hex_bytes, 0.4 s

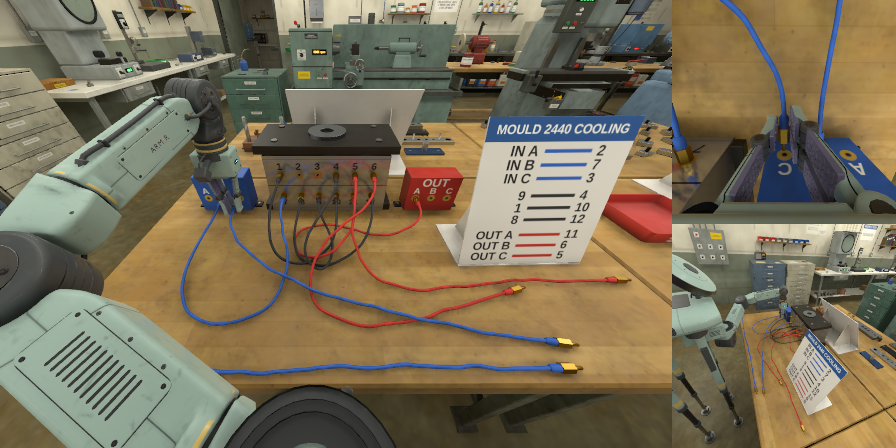R -268 348 473, 0 100 0, -100 0 0, 14. Base. Head -14 41. Camera 405, 0 66 75, 100 0 0

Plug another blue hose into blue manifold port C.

733814806800800800FF1800800800800800
